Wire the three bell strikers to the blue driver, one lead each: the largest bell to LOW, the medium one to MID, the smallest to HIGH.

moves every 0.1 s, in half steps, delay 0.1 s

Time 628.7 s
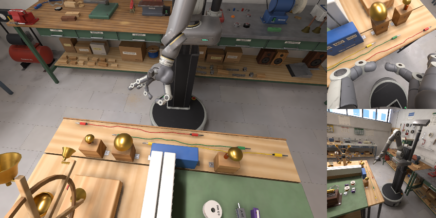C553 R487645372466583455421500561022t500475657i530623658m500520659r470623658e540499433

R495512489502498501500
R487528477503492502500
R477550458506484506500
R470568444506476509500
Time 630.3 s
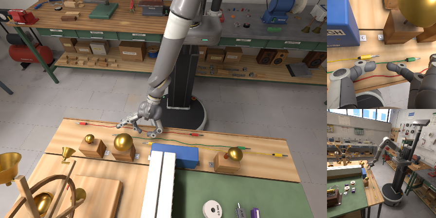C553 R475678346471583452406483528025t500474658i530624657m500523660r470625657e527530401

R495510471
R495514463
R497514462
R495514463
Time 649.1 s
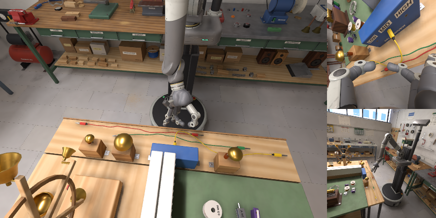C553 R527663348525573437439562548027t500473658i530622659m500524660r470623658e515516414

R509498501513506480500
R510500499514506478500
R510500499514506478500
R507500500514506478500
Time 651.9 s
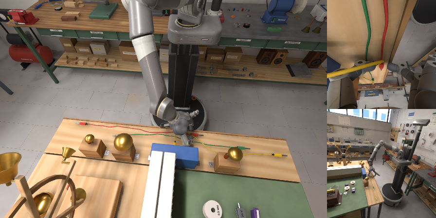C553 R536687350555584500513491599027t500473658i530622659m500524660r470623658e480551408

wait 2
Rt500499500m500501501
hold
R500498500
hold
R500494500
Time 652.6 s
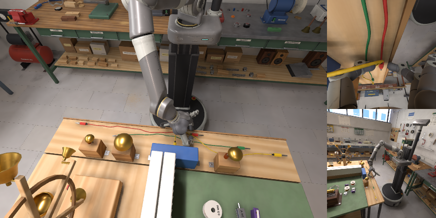C553 R536687350555584500513491599029t500473658i530622659m500525660r470623658e480551408

R500490500
R500484500
R500478500
R503476499
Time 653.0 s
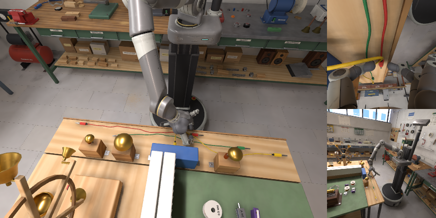C553 R536684350555584500513492599029t500473658i530622659m500525660r470623658e481548409

R508476498
R513484499
R513492499
R508498498e500502500
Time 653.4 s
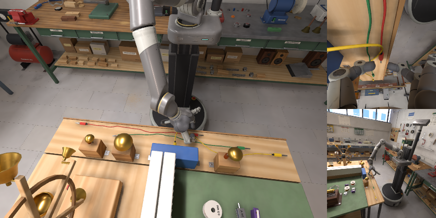C553 R538680350555584500514491599029t500473658i530622659m500525660r470623658e482545410

Re497504501
R500500500
hold
hold
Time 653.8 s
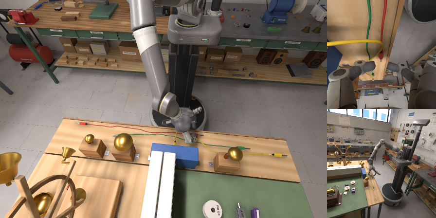C553 R539680350555584500513491599029t500473658i530622659m500525660r470623658e482545410

R491514503
R483528503
R484534502
R493530500
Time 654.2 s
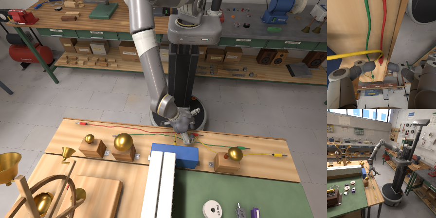C553 R536685350555584500513491599029t500473658i530622659m500525660r470623658e481549409

R500516500
R502506501
hold
hold
R500498500
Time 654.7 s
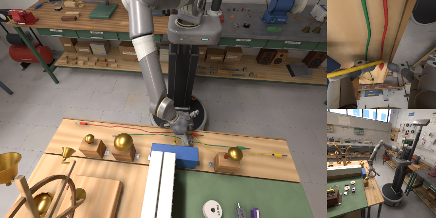C553 R536687350555584500513491599029t500473658i530622659m500525660r470623658e481551408

hold
R500498500
R500496500
R500492500
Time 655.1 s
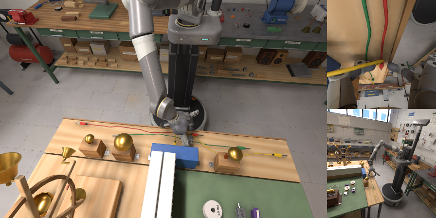C553 R536687350555584500513491599029t500473658i530622659m500525660r470623658e481551408

R500488500
R500480500
R500476500500498500500e497486508
R503476499500490500500
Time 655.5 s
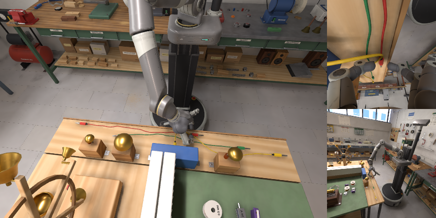C553 R536683350555584500513492599029t500473658i530622659m500525660r470623658e481549409

R506480499501482498500
R509488497501480498500
R511496498500484500500
R506498499500492500500
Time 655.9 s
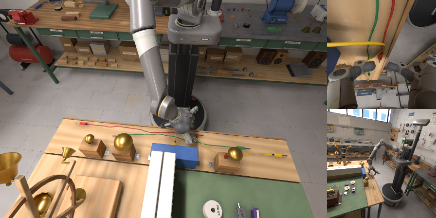C553 R538680350555583507500491600029t500473658i530622659m500525660r470623658e483548408

hold
hold
R500500500
R500502500
R494516501502502501500
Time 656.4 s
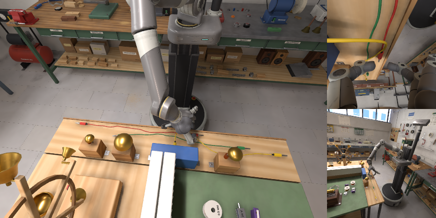C553 R538680350555583508499491600029t500473658i530622659m500525660r470623658e483548408

R490532501503506502500
R493534500
R499530502
R500516500
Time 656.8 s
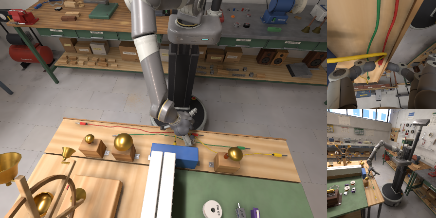C553 R536686350554584508502490599029t500473658i530622659m500525660r470623658e483553406

R500506500
hold
hold
R502486501500502500500t500505500i500502498m500495500
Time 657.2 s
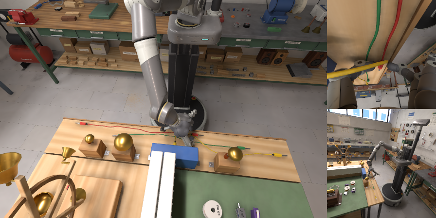C553 R537687350554584508502490599029t500473658i530622659m500525660r470623658e483553405

R507476500503504499500t500506500
R523478501506506499500m500495500e506486502
R539486502506508499500t500501499m500497498r500501499
R551494503506510499500t500506497i500501499m500488494r500499501
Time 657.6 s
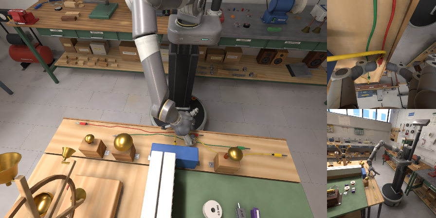C553 R539684350555583508505488599020t500477658i530621660m500520660r470623658e484550406

R557500501507510500500t500500499i500503497m500497499r500501499e542490480
R545510501506506499500t500505497i500501499m500490496r500499501e538498479
R527516496503504499500t500499501i500505496m500505503r500502498
R508518498
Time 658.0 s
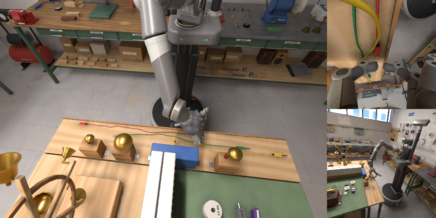C553 R551684351556583508511483598007t500481656i530620661m500511657r470622659e492550402

R500518500t500498502
R496510499r500503497
R488502499
R478502500r500504496
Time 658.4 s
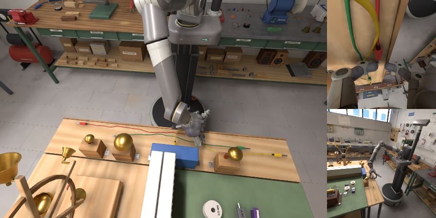C553 R551687350556583508512483598015t500480657i530625657m500518660r470622660e492551401

R468502501
R466502501
R465502503t500499501
R467502502
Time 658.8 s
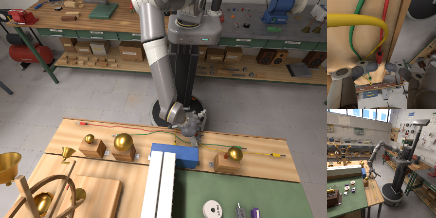C553 R545687351556583508511483598015t500479658i530625657m500518660r470622659e489551403

R469502503
R476502503
R484502502
R490502501
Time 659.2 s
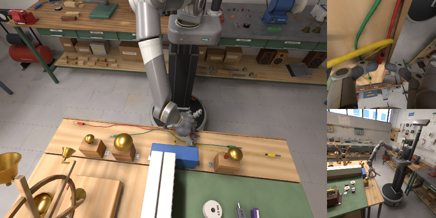C553 R540687351556583508511483598016t500479658i530625657m500518660r470622659e487551404

R494502501
hold
hold
hold
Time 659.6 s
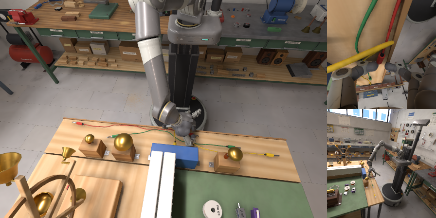C553 R539687351556583508511483598016t500479658i530625657m500518660r470622659e487551404

R497496501t500491500m500509500
R497492501t500487500m500511500e494496506
R497486501t500486499
R497480501t500493499
R489474498496502499500t500499500
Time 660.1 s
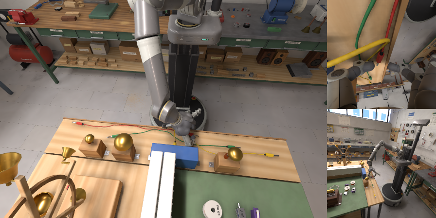C553 R539685351556583508512483598035t500468658i530625657m500527660r470622659e486550405

R481474500490504501500t500503500
R477480499490506501500t500503501
R479490498494504501500
R489498498497502501500
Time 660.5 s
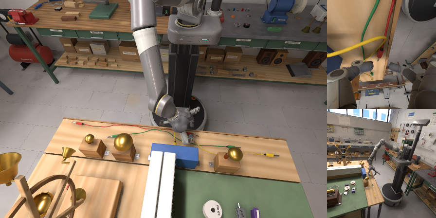C553 R535680351555583501515489598037t500468658i530625657m500529660r470622659e483545410

hold
hold
hold
R503502502500504500500t500508500m500492500r500503497
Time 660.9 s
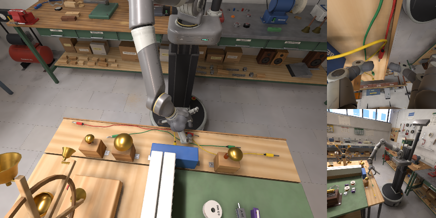C553 R534680350555583500516490598036t500469658i530625657m500529660r470622659e482545410

R506504506500506500500t500502499i500499501m500497499r500502498
R504504508500506500500t500507497i500496504m500488495r500499500
R504506505500506500500t500503500i500499500m500495501r500503497
R503510502i500501499m500497502
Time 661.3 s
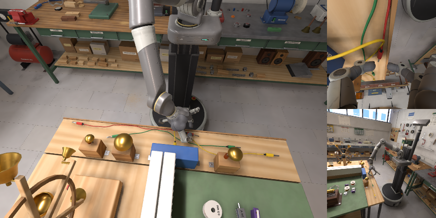C553 R535681351555583498519490598026t500473657i530624658m500523658r470620661e482544410

R502514501t500502501m500499502
R500516500t500503500
R498516499t500503498i500502498m500494497r500504496
R500514500t500509495i500498501m500484492r500501499
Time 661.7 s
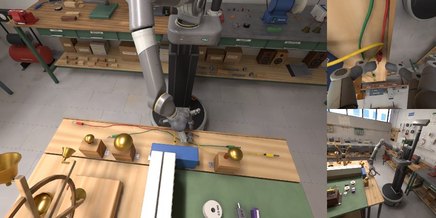C553 R535684352555583497520489597019t500476658i530623659m500519660r470620661e482546410

R500514500t500502499i500502498m500498499r500504496
R500510500t500500502i500505496m500506504r500503497
R500506500i500503497m500509505r500503497
R500504500i500504496
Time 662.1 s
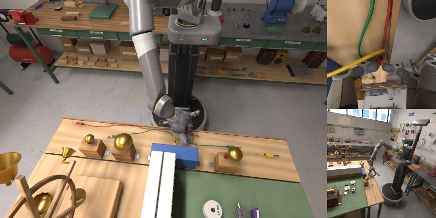C553 R535687351555583497520489597012t500480657i530622659m500516659r470618663e481549409

Rr500504497
hold
hold
R496500499t500505500m500496500r500506494
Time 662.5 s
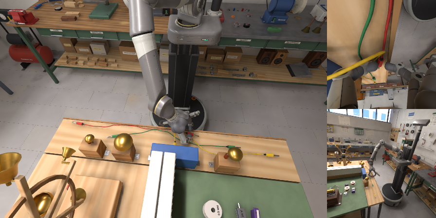C553 R535687351555583497520490597015t500479658i530624657m500518660r470619662e481549409

R494502498t500506500m500495500
Rm500495500
R498502499t500504500m500495500
Rt500501498i500499501m500495497r500504496
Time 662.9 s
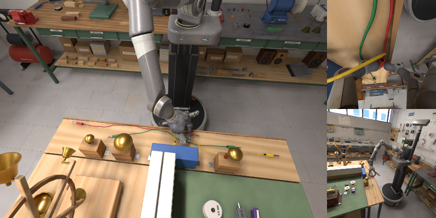C553 R534687351555583497520490597008t500483659i530625657m500515661r470620661e481549409

Rt500507496i500494505m500487493r500502499
Rt500511493i500493506m500481488r500498502
Rt500513493i500492506m500480488r500494504
Ri500492506r500492506
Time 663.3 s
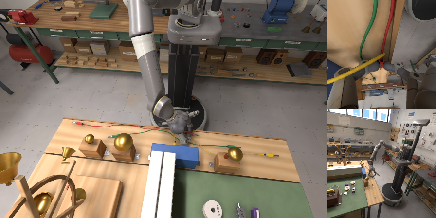C553 R534688351555583497520490597008t500483659i530620660m500514661r470619662e481549408

Rt500513492i500492506r500492506
Ri500492505m500479488r500492505
Ri500492505r500493505
R500496500i500492505r500495503
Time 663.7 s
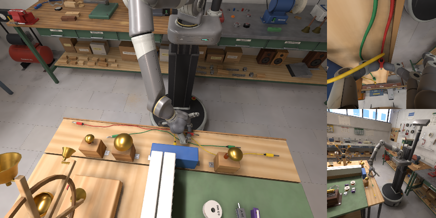C553 R534687351555583497521490597008t500483659i530611668m500514661r470610669e481549409

R500476500i500492505r500496502e495484511
R497454501500502500500i500492504r500499500
R484440502505512496500i500492504r500498501
R477438502510524492500i500494503r500496502
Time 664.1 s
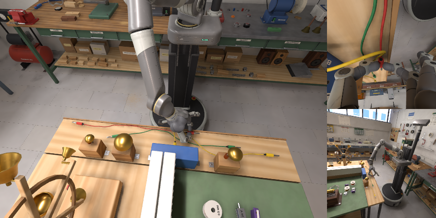C553 R533681351555583497522489597006t500484659i530600674m500513661r470604672e480543412

R473454501512534489500e491464528
R471470500512540486500e496474521
R470482502513542484500r500497501e493482517
R468486501513542484500e493488514
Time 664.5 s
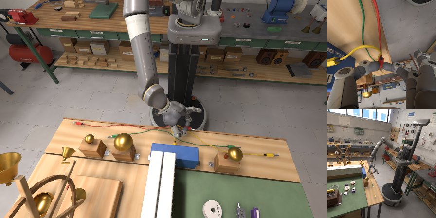C553 R527671351560579488546478586006t500484659i530595676m500513660r470600674e479536417

R468492501513540484500r500497501e487494516
R470496502513540484500r500496501e481500518
R471496500514540483500e478502519
R470496502512540482500e487500513
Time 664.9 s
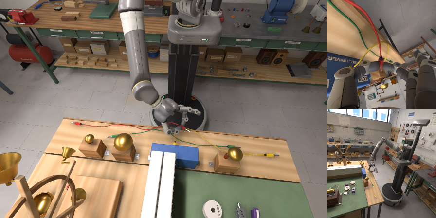C553 R522670351563574478565465568006t500484659i530595676m500513660r470596676e477535420

R472498503512540482500e482504517
R471500500510540481500e470508523
R470502502512540479500e466514526
R468502501512540479500
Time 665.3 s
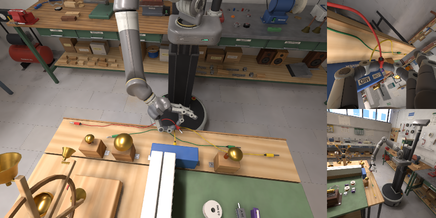C553 R514669351565567463576447538006t500484659i530595676m500513660r470594676e470537425

R468504501509540479500
R467506502507538478500
R465510503508538477500
R462516499508538477500
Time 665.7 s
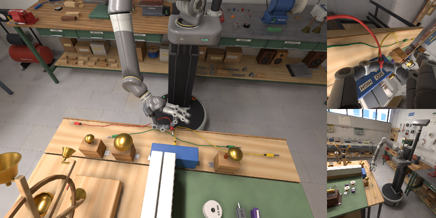C553 R508670351562561450574434513006t500484659i530595676m500513660r470594676e465540430

R462522489506530480500
R465524477504522486500e477540506
R474516466502512494500
R486506467
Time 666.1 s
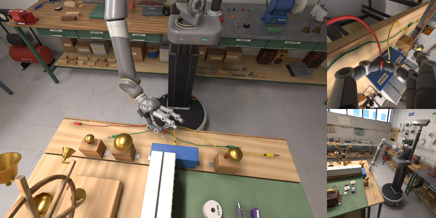C553 R499674347558554439564423492006t500484659i530595676m500513660r470594676e458549432

R497502479
R500500493500500500500
hold
hold
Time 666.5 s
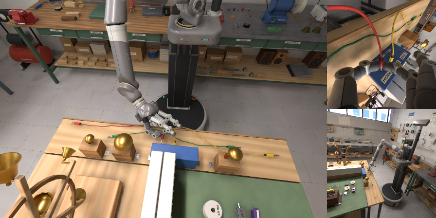C553 R498675343558554439564423492006t500484659i530595676m500513660r470594676e459550431

hold
R501498498507494500500e526486472
R501498496516490498500e555476443
R501498491516488498500e576476425
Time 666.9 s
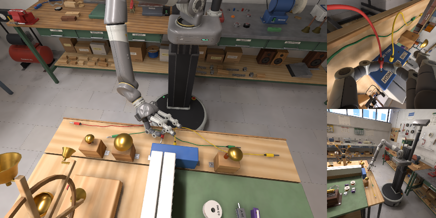C553 R498675343559555441563423491006t500484659i530595676m500513660r470594676e461548428

R502500494516488498500e592484415
R500496493510490499500e582490430
R501496496504496501500
hold
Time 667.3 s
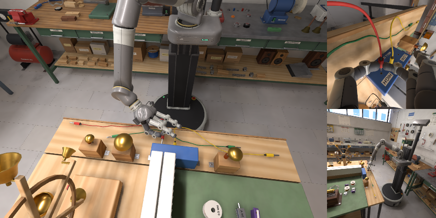C553 R498674342564560452564424489006t500484659i530595676m500513660r470594676e480545412

R497500501
hold
hold
hold
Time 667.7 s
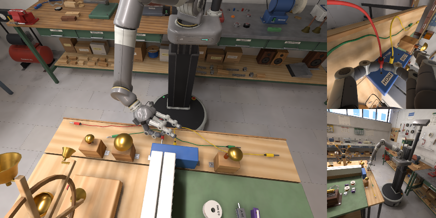C553 R498674342564560452564424488006t500484659i530595676m500513660r470594676e480545412

hold
hold
R499500494
R499500490e508504491
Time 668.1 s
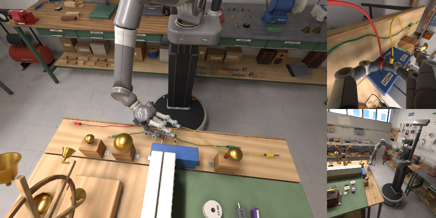C553 R498674342564561452564424488006t500484659i530595676m500513660r470594676e480545412

R501500488e509506489
R501500488e508506491
R498500489497500501500e508506491
R498500489e511504491
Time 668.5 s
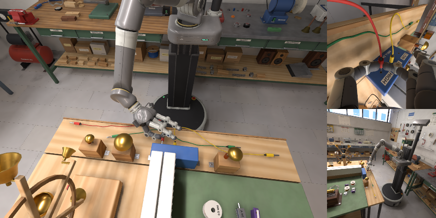C553 R498674339564560452563424488006t500484659i530595676m500513660r470594676e482546410

R499500490e512504489
R501500491e511504491
R498500492e511504491
R499498490e511504491
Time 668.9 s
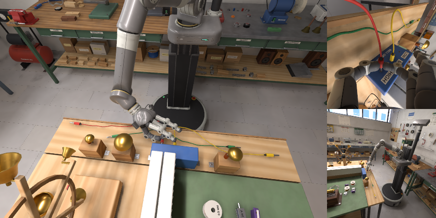C553 R497674337564560452564424489006t500484659i530595676m500513660r470594676e485547407

R499500490e512506489
R499500490e514504490
R501500491e511504491
R501500491e510504492
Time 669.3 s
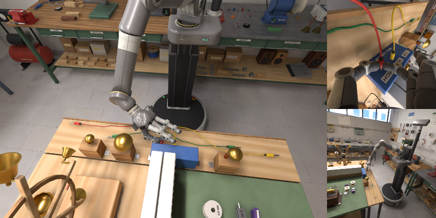C553 R497674335564560452564424489006t500484659i530595676m500513660r470594676e487548406

R503502492
R500500500
hold
hold
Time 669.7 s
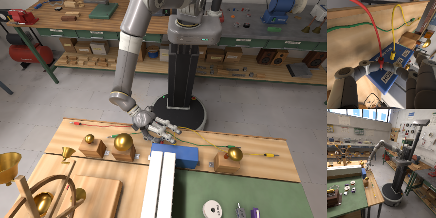C553 R497674335564560452564424489006t500484659i530595676m500513660r470594676e488548405

hold
hold
hold
R506506499t500509494m500487493
R513510499t500502499m500497499
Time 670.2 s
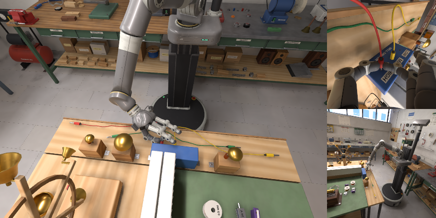C553 R497675335564560452564424489006t500484659i530595676m500513660r470594676e488548405

R514512497t500499500m500501500
R517514497t500497500m500502500
R517514497m500502500
R513510499
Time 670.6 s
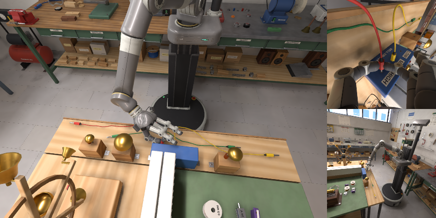C553 R499676334564560451564424489010t500482659i530595676m500515660r470594676e488549404

Ri500504498r500504498
R502500501
hold
hold
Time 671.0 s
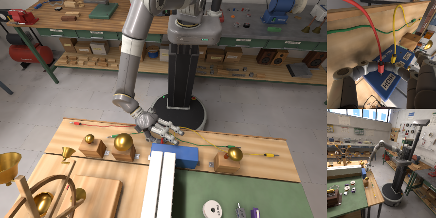C553 R500677334564560452564424489012t500480659i530598675m500516661r470597674e489550404

R497498501
R497496501
R497496501
hold
Rt500501500
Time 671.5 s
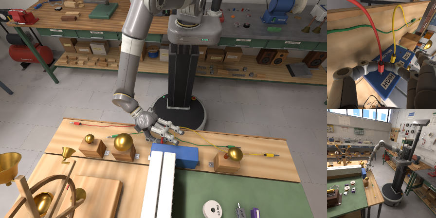C553 R500677334564560452564424489012t500480659i530599674m500516661r470598674e489549404

hold
Rt500505497i500525483m500494497r500526483
Rt500512493i500520487m500483490r500521488
Rt500518488i500508495m500474482r500509495
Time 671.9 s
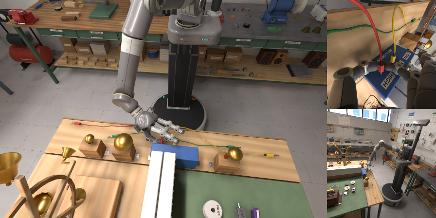C553 R500677334564560452564424489009t500482658i530615664m500514660r470616664e488549404

Rt500519488i500493505m500472480r500493505
Rt500518489m500472481
R498500499t500517490i500492505r500492505
R497498498499500497500i500492505r500492505
